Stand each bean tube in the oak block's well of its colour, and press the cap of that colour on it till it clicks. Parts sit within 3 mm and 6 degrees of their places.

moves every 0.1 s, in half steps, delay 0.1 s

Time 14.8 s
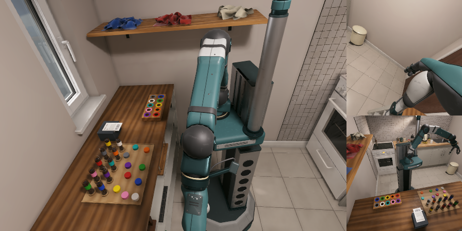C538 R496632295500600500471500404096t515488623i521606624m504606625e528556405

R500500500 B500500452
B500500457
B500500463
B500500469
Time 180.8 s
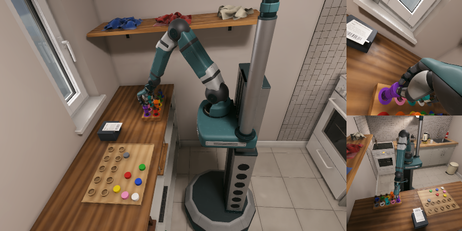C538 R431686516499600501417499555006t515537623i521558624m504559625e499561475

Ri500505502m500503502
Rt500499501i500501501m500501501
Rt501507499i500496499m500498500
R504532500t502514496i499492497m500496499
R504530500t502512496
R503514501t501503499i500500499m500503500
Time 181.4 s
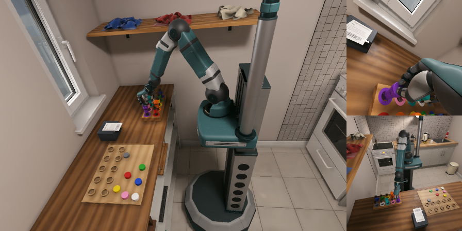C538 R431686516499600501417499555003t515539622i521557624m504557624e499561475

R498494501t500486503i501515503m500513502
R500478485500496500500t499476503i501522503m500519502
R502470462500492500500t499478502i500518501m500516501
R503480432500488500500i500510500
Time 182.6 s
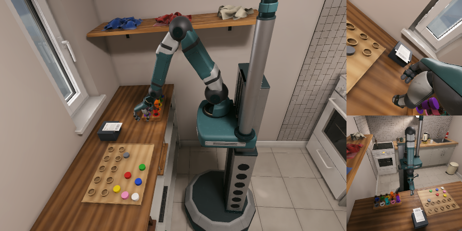C538 R433686473499600501403499525044t515517624i521576625m504576625e501556459

R501522383498472501500
R501520383498472501500
R501520383498470501500
R502520385500470500500
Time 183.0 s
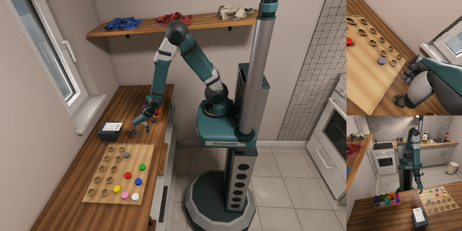C538 R433691449500600501400500504044t515517624i521576625m504576625e497557450

R500522386497472499500
R502524385497472499500
R502526387498472501500
R502530402498476501500
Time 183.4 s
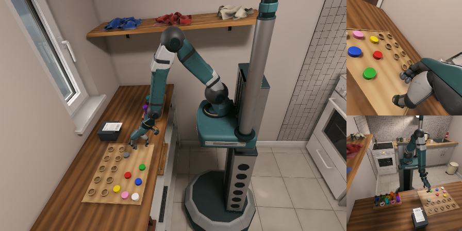C538 R434696426500600501402500482044t515517624i521576625m504576625e492560440

R500534420498482501500
R502534445498488501500
R502528467500494500500
R500516485
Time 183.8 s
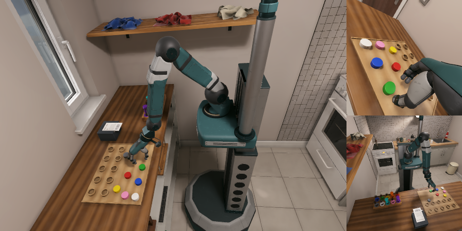C538 R434703409500600500405500468044t515517624i521576625m504576625e487566431

R500506496500500500500
hold
hold
R502510495500498500500
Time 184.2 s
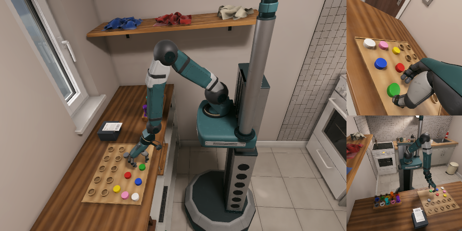C538 R434705408500600500406500467044t515517624i521576625m504576625e485568429

R502520495
R500526496
R499528498
R503524501
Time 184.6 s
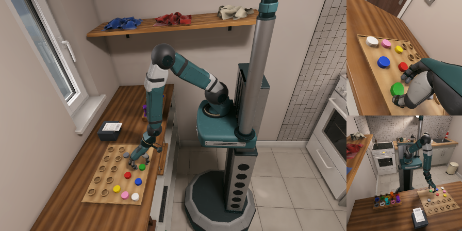C538 R434709407500600500406500466044t515517624i521576625m504576625e482571428

R500518500
R500510500
hold
hold
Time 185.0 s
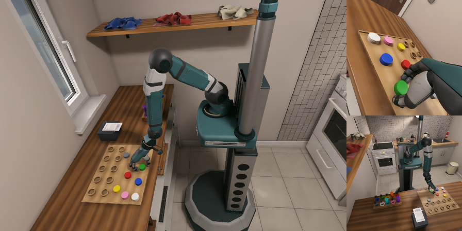C538 R435713407500600500406500466044t515517624i521576625m504576625e479574427

Rt501505500i500495500m500495500
hold
Ri500495500m500495500
Rt500504500i500495500m500495500
Ri500495500m500495500
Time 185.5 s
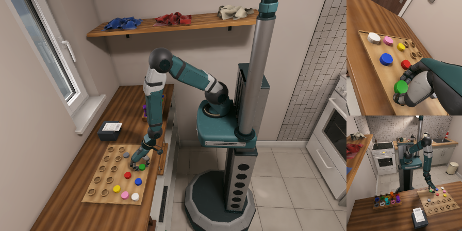C538 R435713407500600500406500466034t515522624i521571625m504571625e479574427

Rt500503500i500495500m500495500
Rt500501500i500499500m500501500
Rt500506499i500498499m500500499
Rt501508498i500497499m500499499
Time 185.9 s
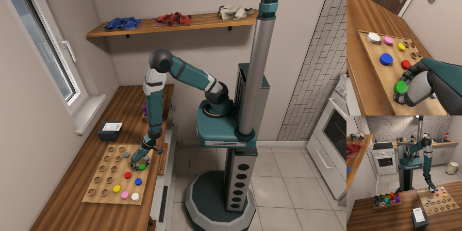C538 R435713407500600500406500466031t515522624i521568626m504568625e480574427

hold
Rt500507499i500495499m500497500
hold
hold
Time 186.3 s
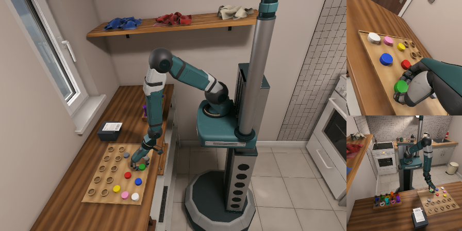C538 R435713407500600500406500466029t515524624i522569625m504568625e479574427

Ri499495499m500497499
hold
R500490500
R501474502
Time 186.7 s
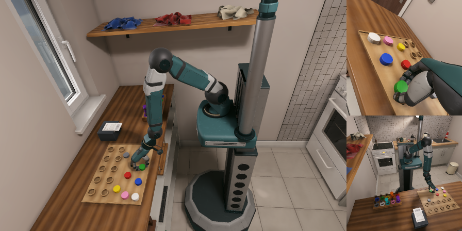C538 R435712407500600500406500466029t515524624i521568625m504568625e479574427

R502458516500504500500
R506450541500510500500
R510452567500516500500
R510460589500520500500
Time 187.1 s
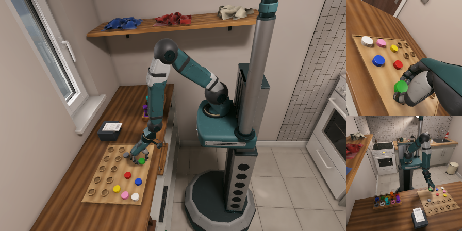C538 R435703413500600500404500471029t515524624i521568625m504568625e485567431

R510468600500524500500
R512474605500528500500
R513478609502528499500
R512478611502528499500
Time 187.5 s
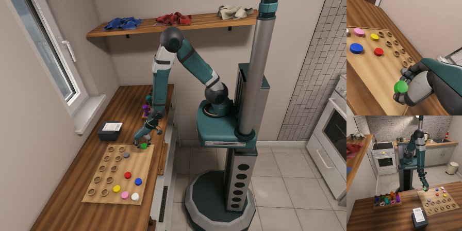C538 R438696433500600500401499490029t515524624i521568625m504568625e492560442

R512478611502530499500
R512480611500530500500
R512480611500530500500
R513478613502530499500
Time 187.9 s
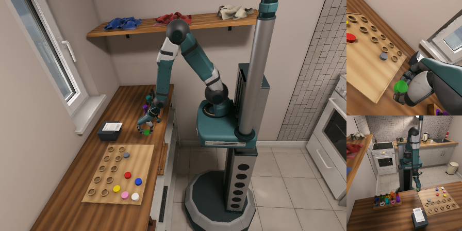C538 R440691456500600500401500512029t515524624i521568625m504568625e498556452

R513478613502530499500
R515478613502530499500
R515478613502530499500
R515478613502530499500
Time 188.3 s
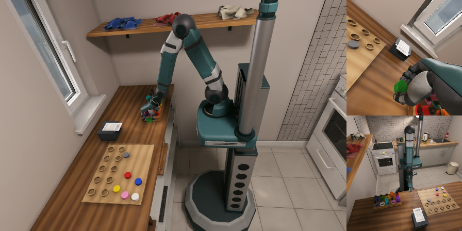C538 R443687479500600500406500534029t515524624i521568625m504568625e505554460

R515480613502528499500
R513478613502526499500
R515478613502526499500
R515478613503526501500
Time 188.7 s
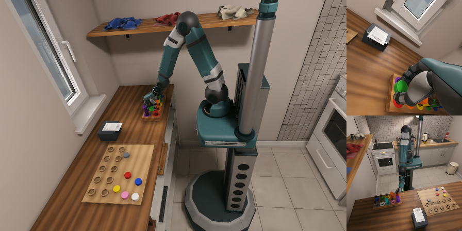C538 R445682502500600500415500553029t515524624i521568625m504568625e509553466

R515478613503524501500
R516478610502522499500
R516480610500520500500
R517480612500520500500
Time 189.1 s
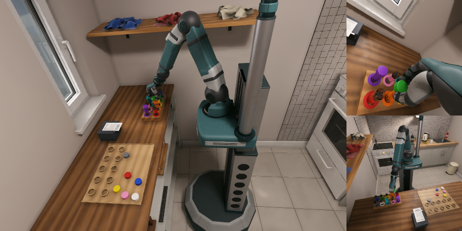C538 R448677525500600500426500567029t515524624i521568625m504568625e512554472

R516486610500518500500
R517494607502518499500
R514510595502514499500
R511528577502512499500
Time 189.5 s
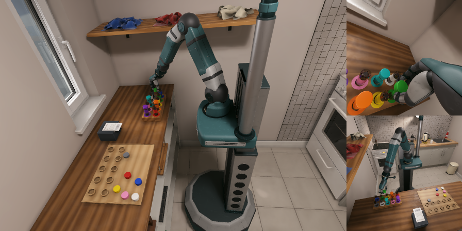C538 R451675548500600500436500577029t515524624i521568625m504568625e511557481

R510538552
R506536526503504501500
R503526507
R501510502
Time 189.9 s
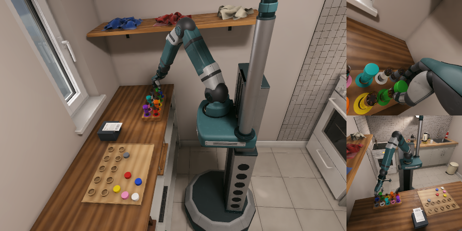C538 R452683558500600500440500580029t515524624i521568625m504568625e508564490

hold
hold
hold
hold
R501508497
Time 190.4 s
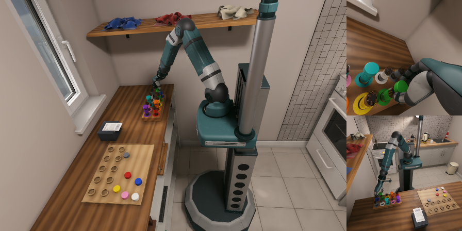C538 R452683558500600501440499580029t515524624i521568625m504568625e508564491

R503514497499500498500
R501512497
R499508498
R499510498500500500500
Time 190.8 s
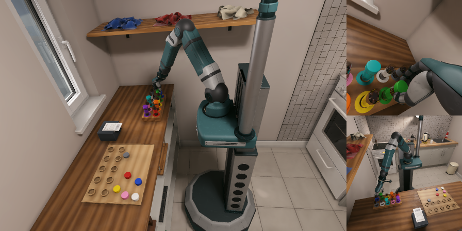C538 R452685557500600500440500580029t515524624i521568625m504568625e507565491

R500512500
R500514500
R500514500
R500510500
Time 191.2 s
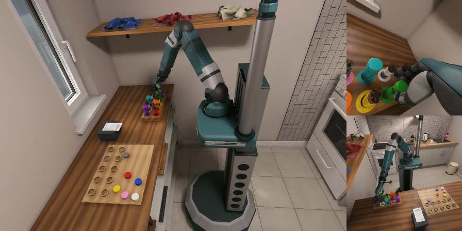C538 R452688557500600500440500580029t515524624i521568625m504568625e506566493

hold
hold
hold
Rt500504499i500498499m500499499
Rt500499500i500499500m500499500
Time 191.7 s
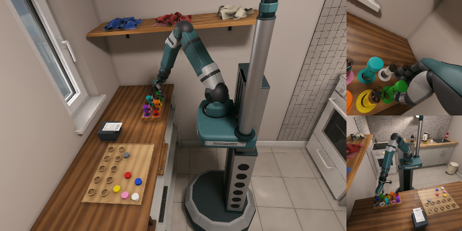C538 R452689557500600500440500580029t515524624i521568625m504568625e505567493

Rt500498500i500502500m500502500
Rt500496500i500504500m500504500
Ri500504500m500505500
Rt500498500i500504500m500505500
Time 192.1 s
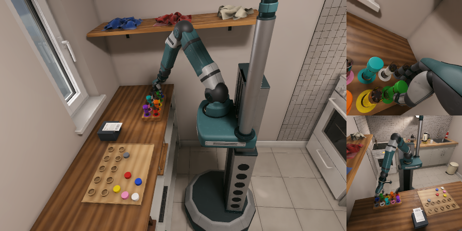C538 R452689557500600500440500580035t515520624i521571625m504571625e505567493

Rm500503500
hold
R500494500
R500484500
R502478499
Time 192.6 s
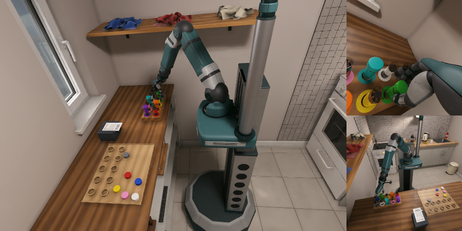C538 R452689557500600500440500580040t515519624i521574625m504575625e506567493

R503480501
R503486501
hold
hold
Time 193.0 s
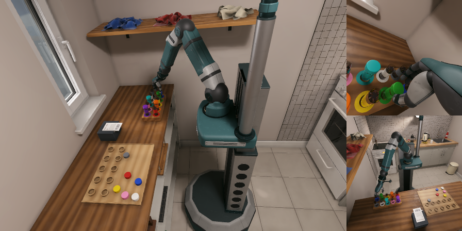C538 R453684557500600500440500580040t515519624i521574625m504575625e507564491

Rt500506500i500494500m501494500
Rt500512500i500488500m501488500
Rt500512500i500488500m500488500
Rt500503499i500498499m500499499
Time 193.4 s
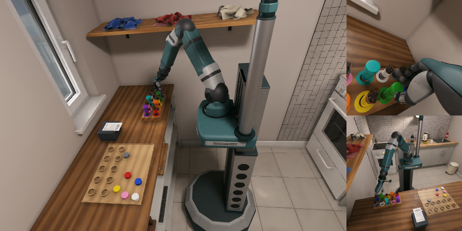C538 R453684557500600500440500580024t515527624i521566625m504566625e507565491

Rt501515496i500490497m500495498
Rt500502500i500497500m500497500
Ri500499501m500497501
Rt500501500i499500500m500500501
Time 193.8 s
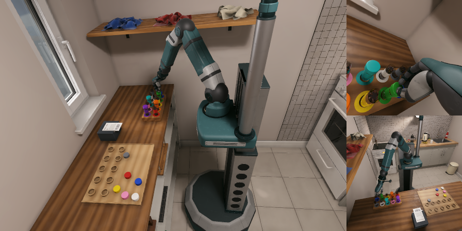C538 R453684557500600500440500580009t515536623i521559624m504561625e507565491

Rt502519493i499488495m500494497
Rt501505499i500497499m500498499
Rt501511496i500493498m500495498
R500506500t499490504i501508503m500504502
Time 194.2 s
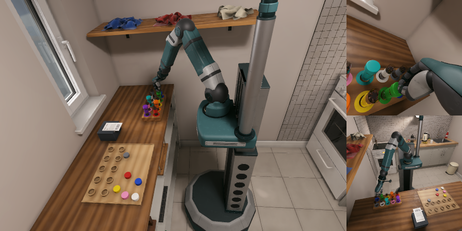C538 R453684557500600500440500580000t516543621i521555623m504558624e507565491

R500512500t499490503i500506502m500503502
R500514500
R501518497i500502501
R501524497t500495502i501502501
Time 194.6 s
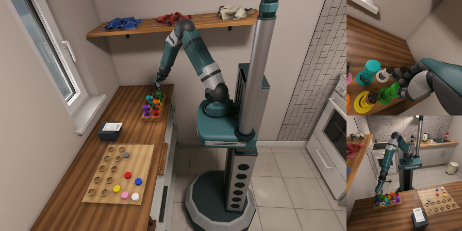C538 R453685558500600501440499580007t515537623i521559625m504559625e507565492

R502528499t500494502
R502530499
R502532499t499493502i500503501m500502501
Rt499492502
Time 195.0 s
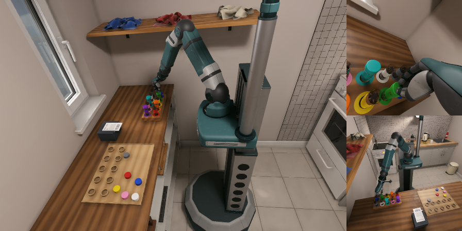C538 R452686557499600501440499580007t516537623i521559625m504559625e506566492

hold
Rt499491502i500504501
R504532499t499490503
R504530499t499483502i500511501m499510501
R504514499t499470501i500524501m499517501
R503494497t499467500i500523500m499520501
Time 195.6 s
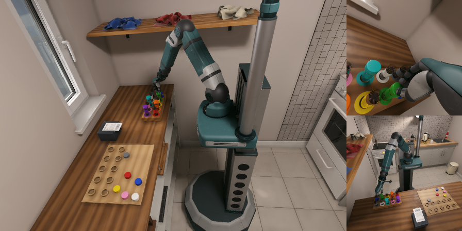C538 R452686557500600500440500580018t516532624i521565626m504564625e506566492

R500466489500498500500t499475499i500508500m500511500
R495442472500496500500t500499500i500498500m501502500
R489452440500490500500t500510500i500495500
R480472418500486500500t500512501
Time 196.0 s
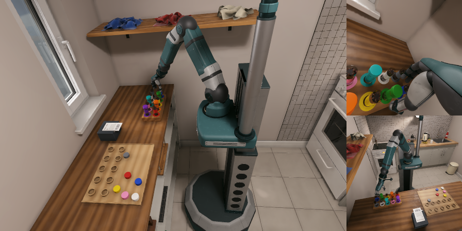C538 R452678553500600500438500578056t515507624i521578626m504578626e509561487

R476492402500482500500t500508500
R475506394500480500500
R472512393500480500500
R472516393498478501500
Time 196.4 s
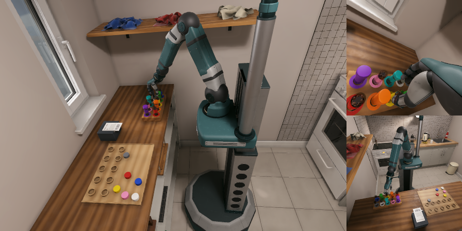C538 R447677531500600500427500569045t515517625i521577626m504577626e511556477

R472518393498478501500
R471518391498476501500
R471516391500474500500
R471516391500474500500
